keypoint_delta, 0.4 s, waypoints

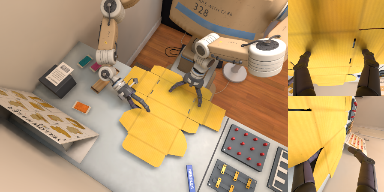R 7 817 289, 69 38 -62, 35 -92 -17, 65, tips 0 -41 146, 0 40 146. L 208 853 372, -18 93 -32, 87 0 -49, 126, tips 0 79 144, 0 -78 144. Base. Camera 873, 1 91 41, 100 -1 0

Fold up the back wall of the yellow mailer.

R499502500502496499499505501t500501500i500500500 L501517500499499501499499501t500499501i500500500 B500500500
